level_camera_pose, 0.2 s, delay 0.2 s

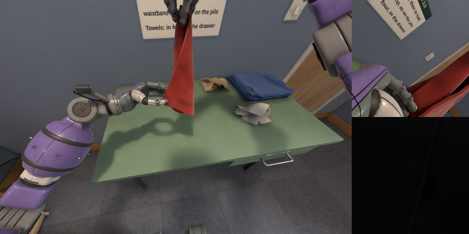R 12 43 308, -34 93 13, -65 -14 -75, 0, tips 14 38 125, 23 49 125, 4 49 126, -13 47 122. L -31 227 281, 97 3 -25, -25 0 -97, 25, tips 15 -27 124, 21 -67 125, 4 -67 125, -12 -68 121. Base. Head -9 49. Camera 1245, 0 75 66, 100 0 0
R503511327466593513435486425000t500500500i500500500m500500500r500500500 L492557320597503475475500403025t500500500i500500500m500500500r500500500 B500500500 E500500

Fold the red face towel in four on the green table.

Rt503521493i497488496m501494497 L492557320597503475475500403014t500495500i500506500m500508500r500508500
